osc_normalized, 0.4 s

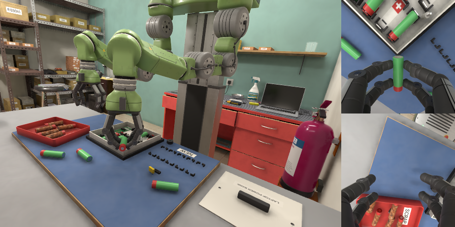R 475 -240 106, 0 0 -100, -41 91 0, 77, tips 18 -46 146, 18 46 147, -18 46 147, -18 -46 147. L 584 128 84, 5 4 -100, -70 71 0, 13, tips 19 14 146, 18 -15 146, -18 -14 145, -18 15 145. Base. Camera 878 489 314, -78 -55 -28, -59 80 9

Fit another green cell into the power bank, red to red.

[0.000, 0.000, 0.000, 0.000, 0.000, 0.000, -0.21, 0.000, 0.000, 0.000, 0.000, 0.000, 0.000, 0.000, 0.000, 0.000, 0.000, 0.000, 0.000, -0.414, -0.425, 0.006, 0.049, -0.072, -0.573, 0.99, 0.000, 0.000, 0.000, 0.000, 0.000, 0.000, 0.000, 0.000, 0.000, 0.000, 0.000, 0.000, 0.000, 0.000, 0.000]
